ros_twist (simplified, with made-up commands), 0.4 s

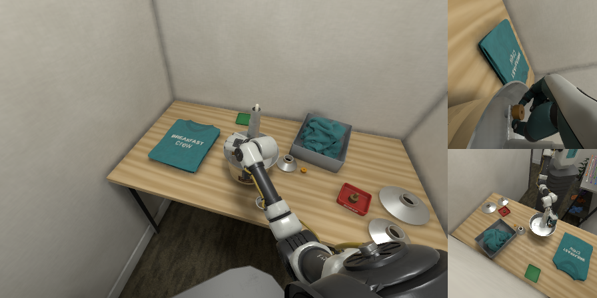R 580 -304 144, 47 -31 -83, 71 69 14, 12, tips 14 28 124, 15 66 125, 6 43 73, -10 41 65, -21 39 59. Base. Head -23 46. Camera 66 -37 751, 64 -27 -72, -39 -92 0

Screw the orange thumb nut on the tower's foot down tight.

twist: {linear: {x: 0.005, y: 0.001, z: 0.000}, angular: {x: 0.24, y: 0.10, z: -1.52}}
gripper: {position: 0.000}
thumb: {thumb_x: 0.003, thumb_y: 0.018, thumb_z: -0.007}
index: {index_x: 0.003, index_y: -0.016, index_z: -0.007}
middle: {middle_x: 0.000, middle_y: 0.000, middle_z: -0.009}
ring: {ring_x: 0.000, ring_y: 0.000, ring_z: -0.007}
little: {little_x: 0.001, little_y: 0.002, little_z: -0.006}
cmd_vel: {linear: {x: 0.000, y: 0.000}, angular: {z: 0.000}}
head: {pan: 0.00, tilt: 0.00}
